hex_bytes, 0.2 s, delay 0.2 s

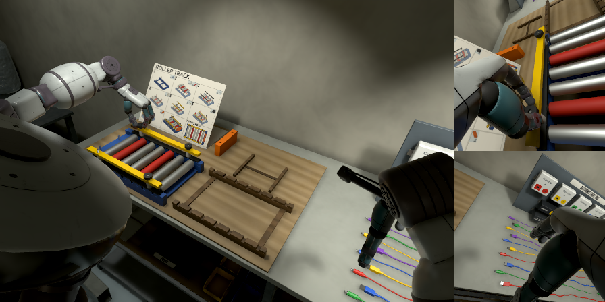R 341 475 377, 0 100 0, 72 0 70, 119, tips 21 -14 152, 30 130 154, 6 130 155. L -337 668 1091, 1 100 0, -99 0 13, 15, tips 29 -40 153, 29 -79 155, 4 -73 154. Base. Camera 795, 3 59 81, 100 -6 0

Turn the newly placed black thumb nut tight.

8008008008008008000008008008008008008008008008008008018007E67FE81BFF07EB8017F48047EE8088008008008007FE802
